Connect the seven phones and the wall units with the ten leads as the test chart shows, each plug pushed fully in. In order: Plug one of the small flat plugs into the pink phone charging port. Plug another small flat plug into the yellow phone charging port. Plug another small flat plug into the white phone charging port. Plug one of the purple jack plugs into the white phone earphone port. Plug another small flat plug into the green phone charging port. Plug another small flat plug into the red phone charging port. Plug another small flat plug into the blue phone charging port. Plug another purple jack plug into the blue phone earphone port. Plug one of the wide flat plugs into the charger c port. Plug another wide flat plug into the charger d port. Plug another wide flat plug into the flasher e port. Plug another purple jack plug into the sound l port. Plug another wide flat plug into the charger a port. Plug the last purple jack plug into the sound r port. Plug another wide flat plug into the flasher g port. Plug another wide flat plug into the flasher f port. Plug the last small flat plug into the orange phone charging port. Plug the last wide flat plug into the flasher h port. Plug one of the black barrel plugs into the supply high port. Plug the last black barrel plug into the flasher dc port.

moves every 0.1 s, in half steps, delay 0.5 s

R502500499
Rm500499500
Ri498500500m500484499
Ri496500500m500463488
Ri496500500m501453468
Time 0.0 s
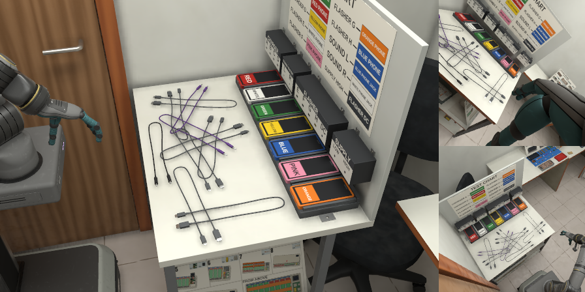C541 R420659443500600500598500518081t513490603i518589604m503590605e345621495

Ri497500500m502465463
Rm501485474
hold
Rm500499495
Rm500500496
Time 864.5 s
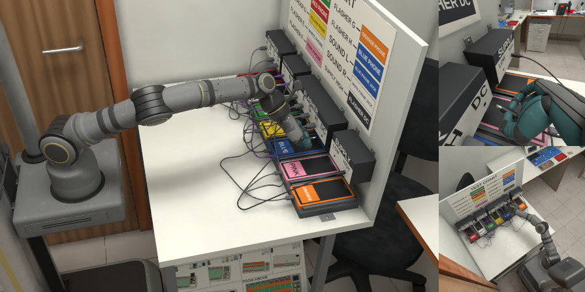C541 R561710499561573530514528405000t516528591i516546592m505537553e459658473

R520498507495488513500
R522500506495486513500
R515500504t500504498m500500501
hold
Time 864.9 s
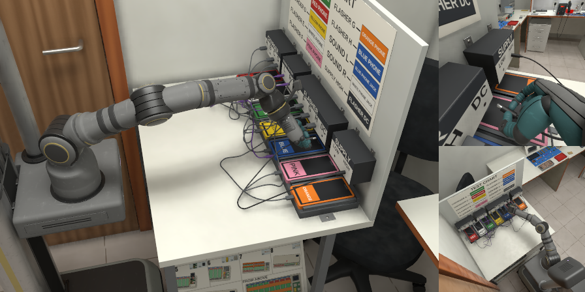C541 R562709499560574530514528405001t516529591i516546592m505537554e459659473

Rt499504498i501496498
hold
hold
hold
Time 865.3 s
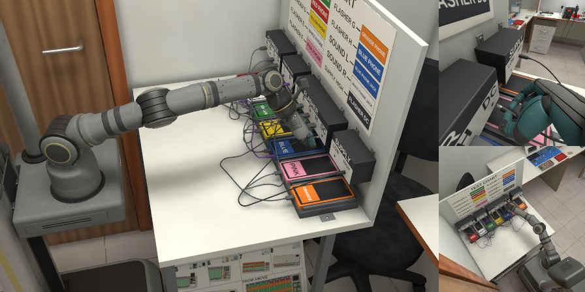C541 R564709500553579532518526405000t516529591i516546592m505537554e461663477

hold
R502500499500498500500
Rt501505498i501495497m500500499
R504500500i501494497
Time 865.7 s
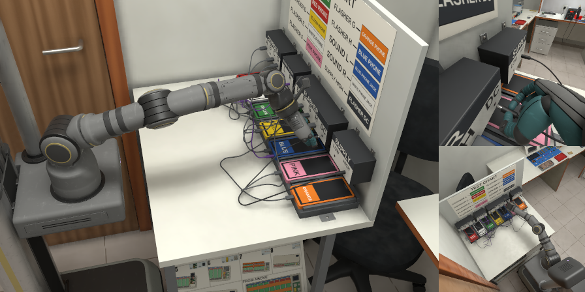C541 R565709500552579532519526405000t515529590i516546592m505537555e461665478

R504498500
R505498502t500506498m500500499
R506498499
R506496499
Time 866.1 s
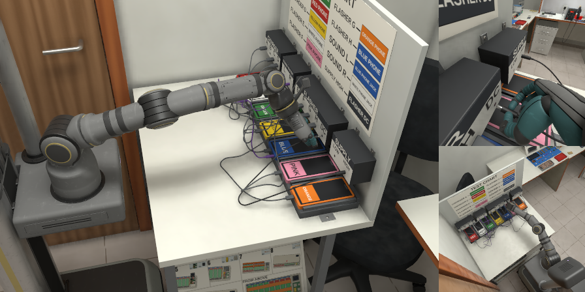C541 R565709500552579532519526405000t515529590i516546592m505537555e461665478

R504494500
R504494500t501507497i501493496
R504494500t501508496i501492495
Rt502509495i502491494
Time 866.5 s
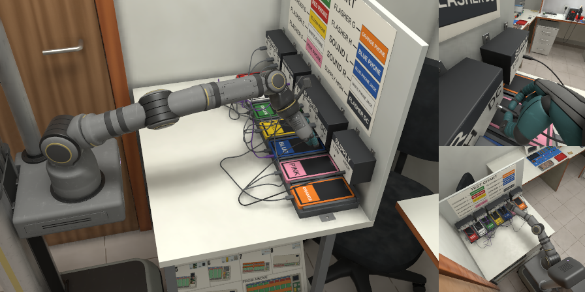C541 R566709500552579533520526405000t515529591i516546592m505538554e462666479

R502496499t502510495i502490494
Rt502511495i502489493
Rt502512494
Ri502488492
